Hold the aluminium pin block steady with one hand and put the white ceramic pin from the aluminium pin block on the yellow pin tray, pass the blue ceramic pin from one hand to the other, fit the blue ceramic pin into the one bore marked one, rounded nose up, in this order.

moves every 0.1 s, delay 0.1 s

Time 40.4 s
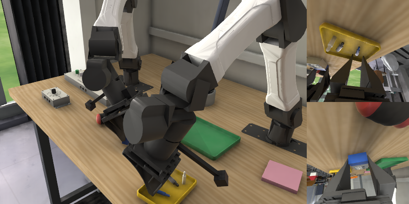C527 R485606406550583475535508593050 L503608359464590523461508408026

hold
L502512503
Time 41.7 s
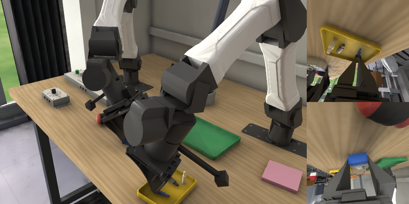C527 R485606406549583475535508593054 L503608359464591523462508408007

L504468504501500497500
R495509505 L502455502500499499500
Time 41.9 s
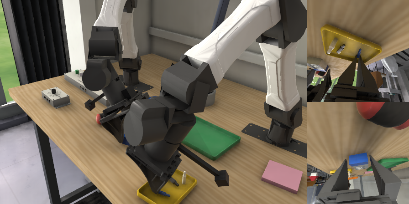C527 R484606406548584474535508593064 L504607359466591524462510408007

R493497502501502502500 L498451500499498501500
R491483500499504502500 L497454500500494502500
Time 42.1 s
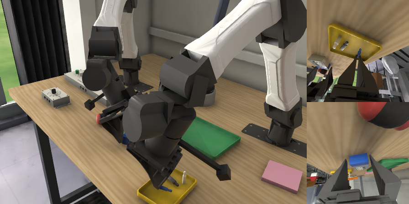C527 R484606406548584474536508593064 L503601359466591524462510408007

R491467500494509502500 L499464502505483498500
R492451501490515503500 L501474503511469494500
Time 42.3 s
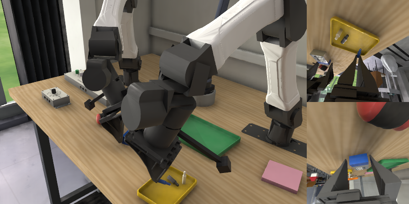C527 R483605406547584474537508592064 L503597359465591523467511406007

R497442501484520502500 L502483503517455490500
R503445502481524502500 L502489504522443487500
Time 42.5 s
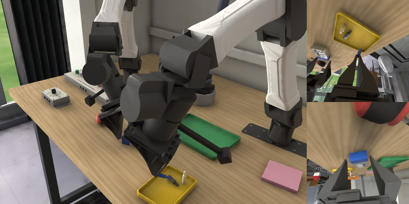C527 R483599406544583467542513590064 L503595359464591522478515404007

R509458503482526501500 L502495502527434484500
R514471502483527499500 L502501501530429482500
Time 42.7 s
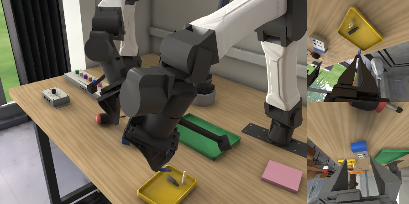C527 R484589408539579453552523582064 L503592359463590521510526404007

R516477501484528499500 L501504502532426481500
R513476500483530498500 L500504504533426481500
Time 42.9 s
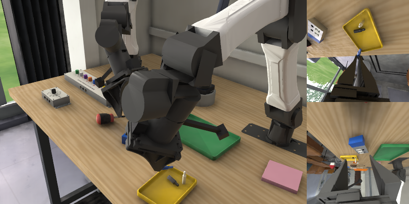C527 R487588410534577446560527576064 L504593359464591521541536416007

R511471498481531498500 L499501505531429482500
R509468498480531498500 L496500506529436484500
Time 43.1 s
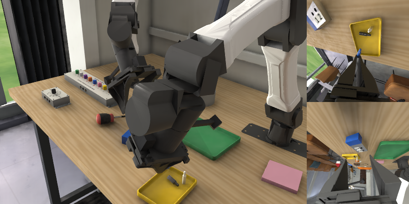C527 R490585410527573437568532566064 L504593358463591520566541437007

R508469499481531498500 L494502519530450485500
R507471501482531499500 L491504534533465486500
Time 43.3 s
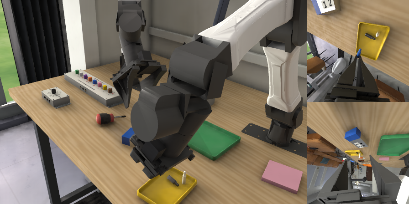C527 R491582411522569431573535558064 L503592359463591520578542453007

R506471503482531499500 L485501552535478487500
R505471504482531499500 L479496566537486487500
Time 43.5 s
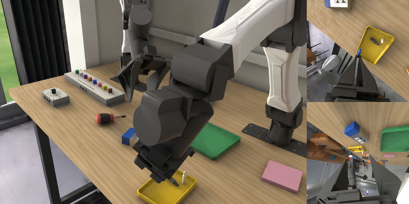C527 R494579411514564424579539548064 L502592362464590526585543469007

R504472505482531499500 L474489575536491488500
R502473506482531500500 L469479578534493490500
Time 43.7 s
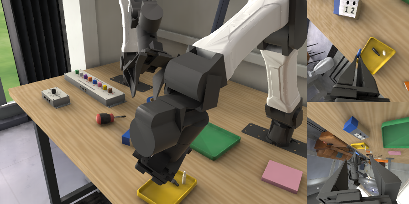C527 R497575412503557418584543533064 L499593374470586541589540480007

R500477506482531501500 L467472575532493492500
R498482506483529503500 L469471570531492492500
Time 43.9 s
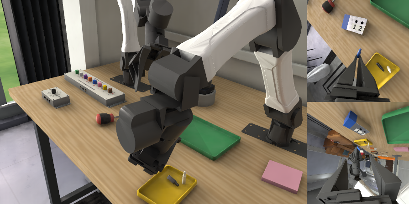C527 R498572413494552415587545521064 L495589384472581551591540486007

R495490502486526503500 L471476563528493492500
R492499497489521503500 L475481557526494492500
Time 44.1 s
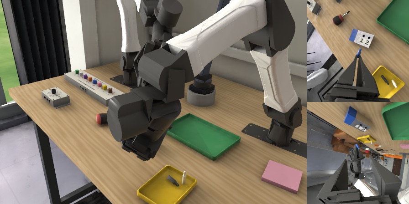C527 R499570414487547413587547512064 L493587391473578557592539491007

R492508492493516502500 L479486547521495493500
R494514491 L484489536516496494500
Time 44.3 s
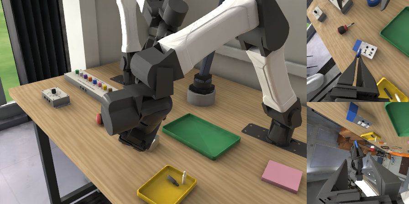C527 R498569413479544412588548503064 L490585399475573564593536495007

R497513493498507501500 L488492524512497496500
hold
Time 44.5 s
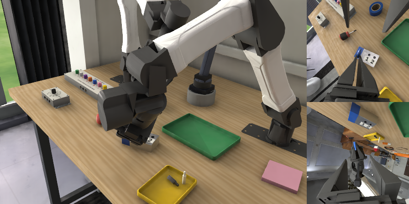C527 R498571411476543413587549500064 L489583403476570567594535497007

hold
hold
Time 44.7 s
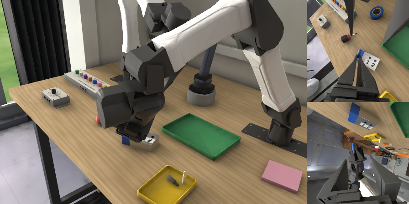C527 R497571411475542413587549499064 L488583403476569568594534499007

hold
hold
R496508494500501500464
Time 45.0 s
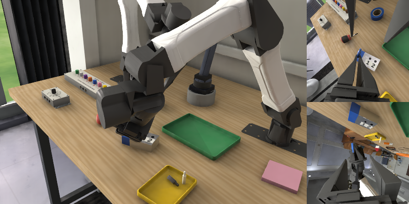C527 R497571411475542413587549498064 L488583404475569568594534499007

R492511489
R487516484
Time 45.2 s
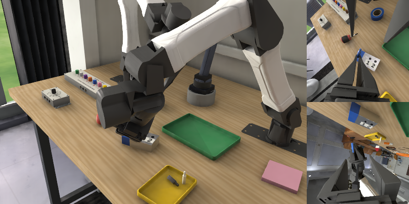C527 R497571411475542413587549498041 L488583404475569568594534499007

R483521481501501501500
R483523483502501501500
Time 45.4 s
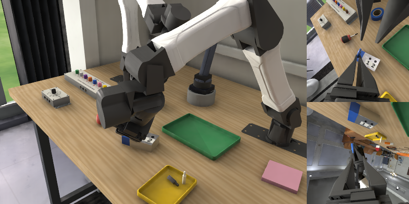C527 R495572409473542413587549497028 L488583404475569568594534499007

R487524487503500502500
R493519491
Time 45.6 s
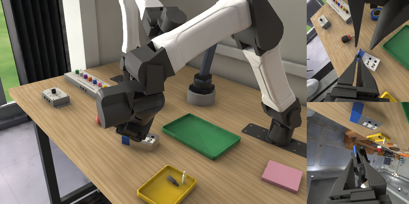C527 R492575406472542414587549495028 L488583404475569568594534499007

R497514495
hold
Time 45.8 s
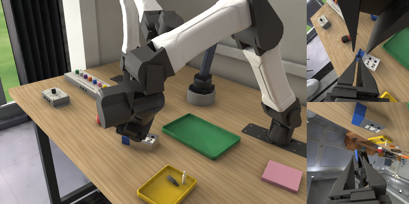C527 R491577405471543414587550496028 L488583404475569568594534499007

hold
hold
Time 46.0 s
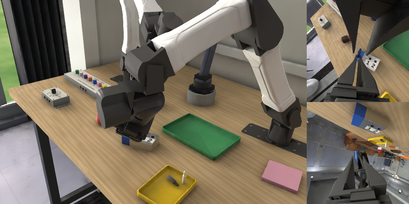C527 R491577405472542414587549496028 L488583404475569568594534499007

R498509500502499501500
hold
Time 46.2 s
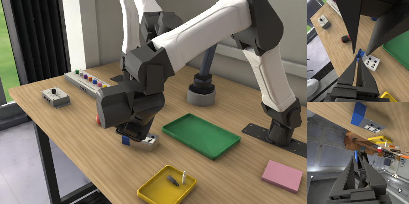C527 R492577404472542414587549496028 L488583404475569568594534499007

hold
R498509500502499501472
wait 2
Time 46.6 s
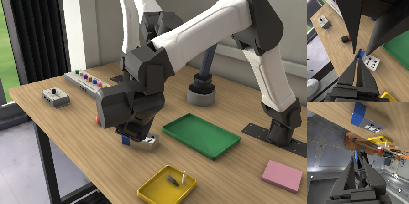C527 R491577404471542414587550496007 L488583404476569568594534499007

hold
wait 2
L496501504504499499519
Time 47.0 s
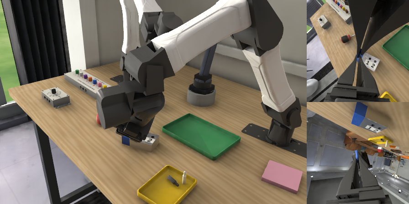C527 R491577404471542414587550496007 L488583404476569568594534499007

hold
hold
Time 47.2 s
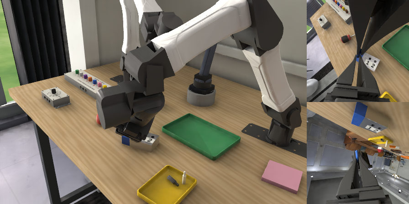C527 R491577404472542414587550496007 L488583404476569568594534499026

hold
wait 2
R502508502504499499500 L499501498502501499500
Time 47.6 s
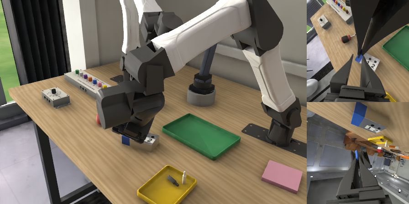C527 R491577404472542414587549496007 L488583404475569569594534500026

R508505505506498496500 L504501489499502499500
R511506506511497493500 L512500477493505500500
R512507505517497489500 L523499465486507503500
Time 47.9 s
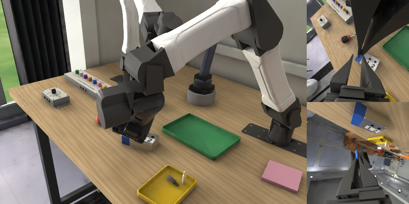C527 R492578405473544414587549497007 L488582403476569569594534499026

R511507502521497486500 L535499456480509505500
R509512500524498484500 L544500454476510506500
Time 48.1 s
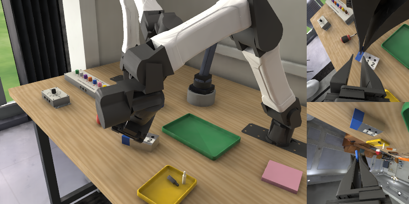C527 R493577405476550417589546502007 L490582399476571566593535496026

R504522503529498484500 L550495456472512508500
R503531508532497485500 L553489461471513509500
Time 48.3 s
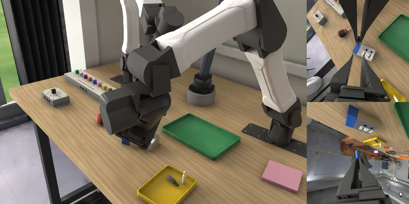C527 R494576403480556420592539505007 L495584392476576560593536491026

R505534511534496485500 L553488463471514508500
R506532512533496484500 L552491463471514507500
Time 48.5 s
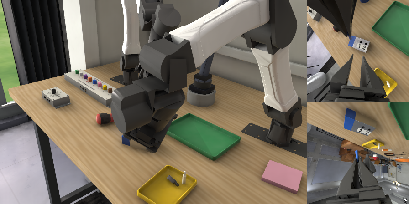C527 R494579402485567427594533510007 L501581387475582552590539482026

R508529510532496483500 L551496463472513506500
R509525506530496483500 L552498464473513505500
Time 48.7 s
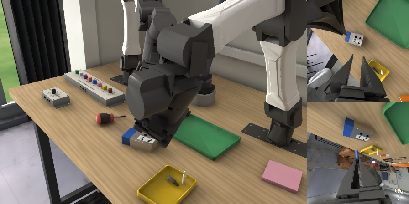C527 R494583403490577436596525516007 L507580383474586544588540474026

R508526504527497484500 L548497466475512505500
R506529503523498486500 L543496468477511506500
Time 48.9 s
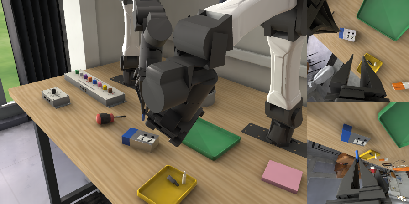C527 R495586402497584446597516519007 L514579379474590536586539466026

R504529504519500489500 L536495473480509505500
R502525506 L530496478484506504500
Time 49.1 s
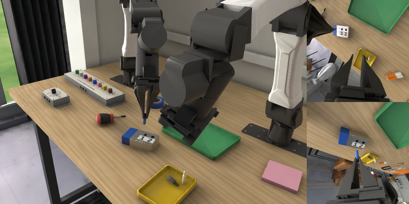C527 R495589401502588453597509522007 L520579375472592529583538459026

R502517505510501495500 L522498484
L515499489
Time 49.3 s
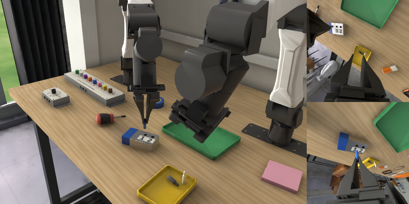C527 R495593402505591460597505522007 L523578372471593523582537455026

hold
hold
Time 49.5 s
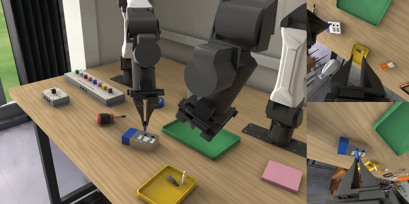C527 R496594403506592462597503522007 L525578371471593522581536454026

hold
hold
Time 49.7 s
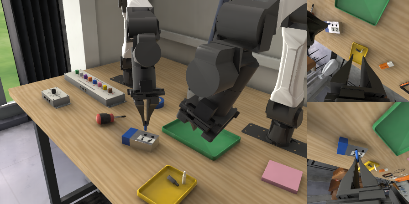C527 R496594403506592462597503522007 L525578371471593521581536453026

R499506498502499499500
R499509497503498500500
R499511497503497500500
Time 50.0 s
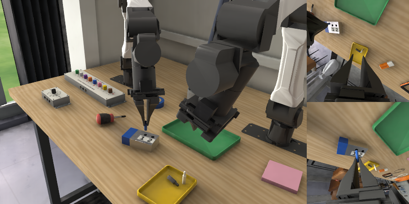C527 R496594403506592462597503523007 L525578371471593521581536453026

R498513495503497501500
R499511493
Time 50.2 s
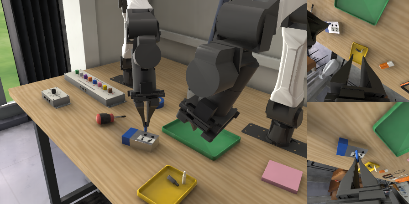C527 R496596403506593464597503524007 L525578371471593521581536453026

R499508490500498500500
R500505487498498499500
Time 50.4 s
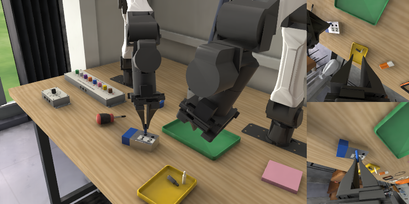C527 R496597402506593464597503524007 L525578371471593521581536453026

R501505486497498499500
R501505485496498499500
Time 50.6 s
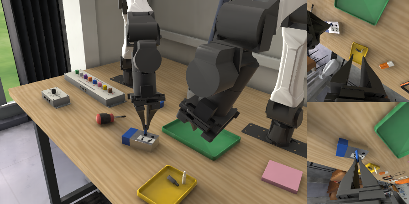C527 R496597402506593464597503525007 L525578371471593521581536453026

R501506485
hold
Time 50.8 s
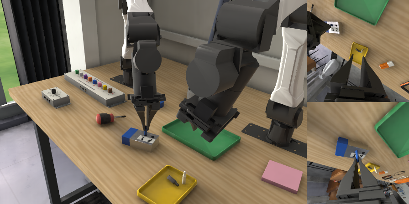C527 R496597401506593463597503525007 L525578371471593521581536453026

hold
hold
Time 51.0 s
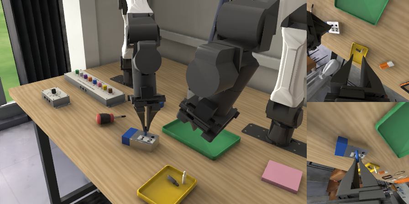C527 R496597401506593463597504525007 L525578371471593521581536453026

R501502489494499499500
R501500490489499499500
R501498492485500499500
R501496495481500499500
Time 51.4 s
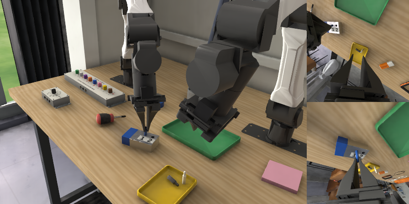C527 R496597400507591459597504525007 L525578371471593521581536453026

R501496497480500499500
R500496498481500500500
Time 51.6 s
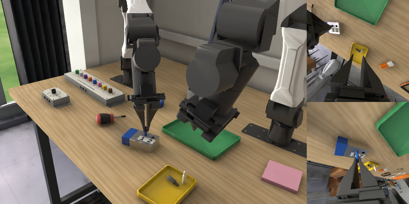C527 R496597401508588454597505525007 L525578371471593521581536453026

R500500500484500500500
R499505504488500501500
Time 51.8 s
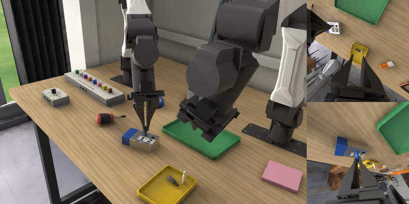C527 R496597401508584446597506524007 L525578371471593521581536453026

R499513510495500502500
R498519515500500502500
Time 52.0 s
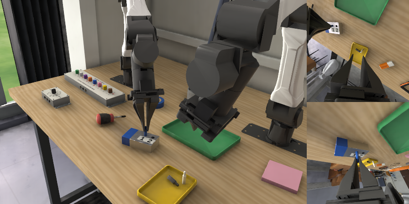C527 R496598401509582443597507524007 L525578371471593521581536453026

R498516515503500502500
hold
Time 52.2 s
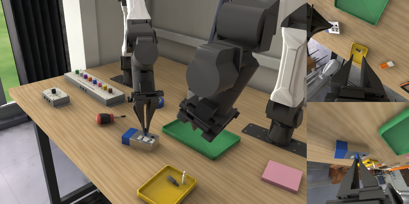C527 R496600402508581442597507524007 L525578371471593521581536453026

R498511513
hold
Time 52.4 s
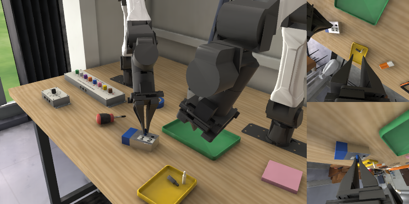C527 R496600402508580441597507524007 L525578371471593521581536453026

hold
R498511513504500502523
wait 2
